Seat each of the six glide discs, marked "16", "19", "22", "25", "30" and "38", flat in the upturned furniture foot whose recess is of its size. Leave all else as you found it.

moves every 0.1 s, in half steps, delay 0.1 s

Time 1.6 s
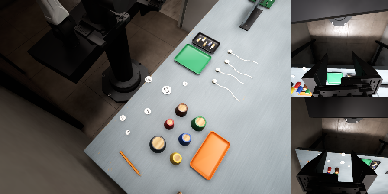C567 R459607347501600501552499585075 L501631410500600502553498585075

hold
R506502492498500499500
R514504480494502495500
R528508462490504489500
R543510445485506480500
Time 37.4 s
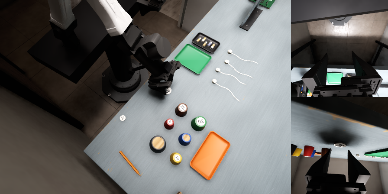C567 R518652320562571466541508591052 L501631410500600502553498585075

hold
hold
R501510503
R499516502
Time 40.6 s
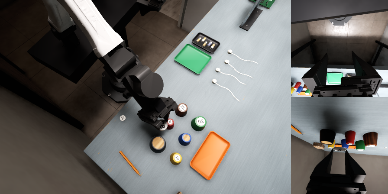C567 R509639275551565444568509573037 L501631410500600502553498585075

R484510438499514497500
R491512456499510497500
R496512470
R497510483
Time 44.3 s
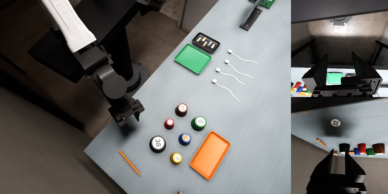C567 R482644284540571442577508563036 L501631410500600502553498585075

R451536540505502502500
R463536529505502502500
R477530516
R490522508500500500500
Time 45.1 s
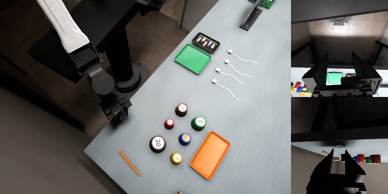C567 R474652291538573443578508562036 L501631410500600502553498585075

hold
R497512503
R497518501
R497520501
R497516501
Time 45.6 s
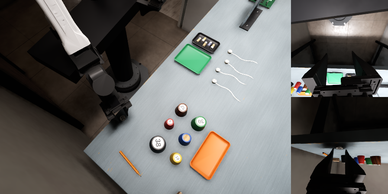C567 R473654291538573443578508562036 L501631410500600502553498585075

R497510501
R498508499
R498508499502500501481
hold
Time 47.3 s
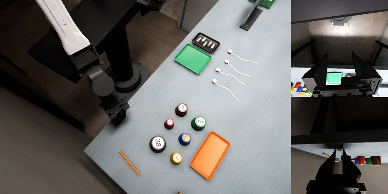C567 R475652291539573444577508563021 L501631410500600502553498585075

R565458477497490497500
R578464474497488497500
R580472473497488497500
R583480472497488497500
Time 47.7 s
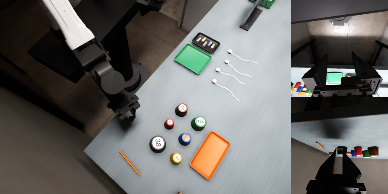C567 R488643286544570445573507568021 L501631410500600502553498585075

R583488472497488497500
R586492471496486498500
R586492471496486498500
R587494472497486497500
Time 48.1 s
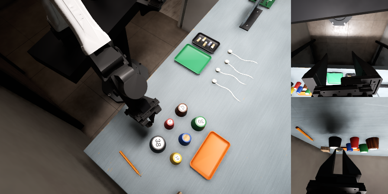C567 R504640280550568447567508573021 L501631410500600502553498585075

R585496472497486497500
R585502472497486497500
R585506472497486497500
R572510477497488497500
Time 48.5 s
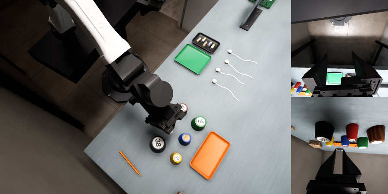C567 R521639274557565449561508579021 L501631410500600502553498585075

R556514483498490499500
R537516490498494499500
R526514492498496499500
R514512498
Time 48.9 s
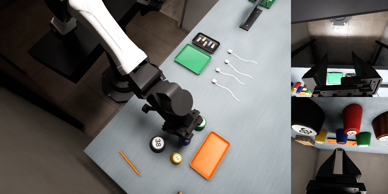C567 R530640271561563451557508582021 L501631410500600502553498585075

R510508498
R506506501
hold
hold
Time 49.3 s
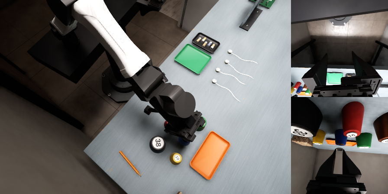C567 R531642270561563451557508582021 L501631410500600502553498585075

R505514504
R503524503
R500524504502500501500
R499520506
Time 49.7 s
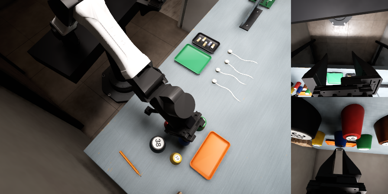C567 R532644270561562451557508582021 L501631410500600502553498585075

R498508504500500500500
R498500504
hold
R500498504
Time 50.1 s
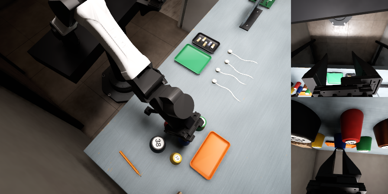C567 R531644270561562451557508582021 L501631410500600502553498585075

R499498502498500499500
hold
hold
R499498502500500500513
R499496502
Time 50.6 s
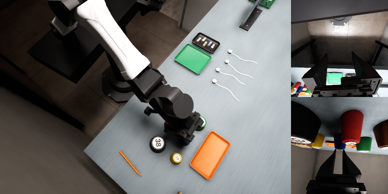C567 R531644270561562451557508582025 L501631410500600502553498585075

hold
hold
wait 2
R497484503
R490472507500502500540
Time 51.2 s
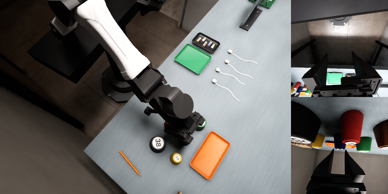C567 R531644270561562451557508581034 L501631410500600502553498585075

R480456524500502500540
R466448537500502500540
R450450548500504500540
R438458555500504500540
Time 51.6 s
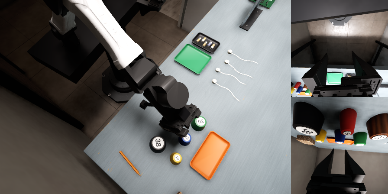C567 R525635276560562450559508581034 L501631410500600502553498585075

R430470563500504500540
R428476566500504500526
R428482566500504500500
R429486565500504500500
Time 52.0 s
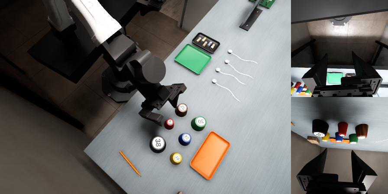C567 R511631288559562448560508579075 L501631410500600502553498585075

R433490562500506500500
R441492552
R459494538
R474496523
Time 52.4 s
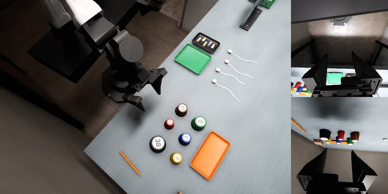C567 R500630299558562447562508578075 L501631410500600502553498585075

hold
hold
R499498502498502499500
hold
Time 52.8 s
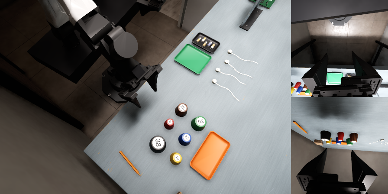C567 R498630300557563447562509578075 L501631410500600502553498585075

hold
hold
hold
hold
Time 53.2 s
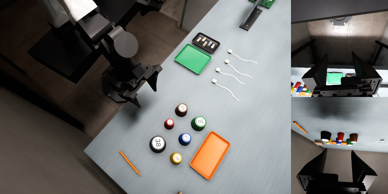C567 R498630300557563447562509578075 L501631410500600502553498585075

hold
hold
hold
hold
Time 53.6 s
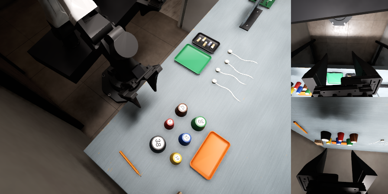C567 R498630300557563447562509578075 L501631410500600502553498585075

done
